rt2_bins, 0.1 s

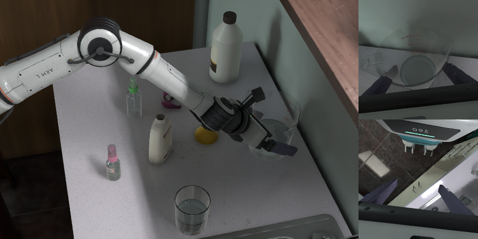R 304 16 1233, 0 0 -100, 0 100 0, 128. L 519 754 959, 27 69 -67, 93 -37 0, 128. Camera 903 -213 2063, -40 56 -72, 80 60 2

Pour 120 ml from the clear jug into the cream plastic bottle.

0 128 128 128 128 128 128 0 127 125 131 128 128 128 0
